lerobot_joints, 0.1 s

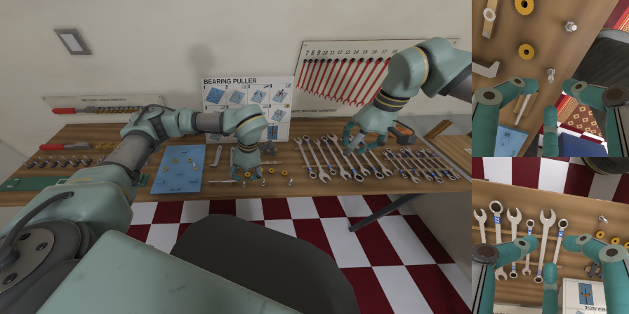R joints 103 35 -95 88 -117 114 105, 560 -204 207, 0 0 -100, 0 100 0, 34, tips 0 -25 147, 21 13 147, -22 12 147. L joints 77 30 -79 116 -142 124 -63, 436 103 83, 0 1 -100, -24 -97 -1, 33, tips 0 24 146, 22 -12 147, -21 -12 147. Torso joints 332. Base. Head 19 48. Camera 116 24 565, 62 22 -76, 33 -94 -1
{"right_j1.pos": 103.5, "right_j2.pos": 35.4, "right_j3.pos": -94.7, "right_j4.pos": 87.7, "right_j5.pos": -117.5, "right_j6.pos": 113.9, "right_j7.pos": 104.8, "right_grip.pos": 24, "right_thumb_x.pos": 0.0, "right_thumb_y.pos": -24.8, "right_thumb_z.pos": 146.7, "right_index_x.pos": 21.2, "right_index_y.pos": 12.6, "right_index_z.pos": 146.6, "right_middle_x.pos": -21.6, "right_middle_y.pos": 12.4, "right_middle_z.pos": 146.6, "left_j1.pos": 76.6, "left_j2.pos": 29.9, "left_j3.pos": -78.7, "left_j4.pos": 116.5, "left_j5.pos": -142.4, "left_j6.pos": 123.7, "left_j7.pos": -62.6, "left_grip.pos": 23, "left_thumb_x.pos": 0.0, "left_thumb_y.pos": 24.4, "left_thumb_z.pos": 146.2, "left_index_x.pos": 21.6, "left_index_y.pos": -12.5, "left_index_z.pos": 147.0, "left_middle_x.pos": -21.5, "left_middle_y.pos": -12.3, "left_middle_z.pos": 146.6, "t1.pos": 332.3, "forward.pos": 0.0, "left.pos": 0.0, "turn_left.pos": 0.0, "pan.pos": 19.2, "tilt.pos": 48.4}

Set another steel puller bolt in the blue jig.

{"right_j1.pos": 103.5, "right_j2.pos": 35.4, "right_j3.pos": -94.7, "right_j4.pos": 87.7, "right_j5.pos": -117.5, "right_j6.pos": 113.9, "right_j7.pos": 104.8, "right_grip.pos": 24, "right_thumb_x.pos": 0.0, "right_thumb_y.pos": -24.6, "right_thumb_z.pos": 146.5, "right_index_x.pos": 21.2, "right_index_y.pos": 13.0, "right_index_z.pos": 146.7, "right_middle_x.pos": -21.2, "right_middle_y.pos": 13.0, "right_middle_z.pos": 146.7, "left_j1.pos": 76.7, "left_j2.pos": 28.9, "left_j3.pos": -78.8, "left_j4.pos": 116.1, "left_j5.pos": -142.4, "left_j6.pos": 123.4, "left_j7.pos": -62.4, "left_grip.pos": 24, "left_thumb_x.pos": 0.0, "left_thumb_y.pos": 24.5, "left_thumb_z.pos": 146.2, "left_index_x.pos": 20.7, "left_index_y.pos": -12.0, "left_index_z.pos": 147.1, "left_middle_x.pos": -21.5, "left_middle_y.pos": -12.4, "left_middle_z.pos": 146.6, "t1.pos": 332.3, "forward.pos": 0.0, "left.pos": 0.0, "turn_left.pos": 0.0, "pan.pos": 19.2, "tilt.pos": 48.4}
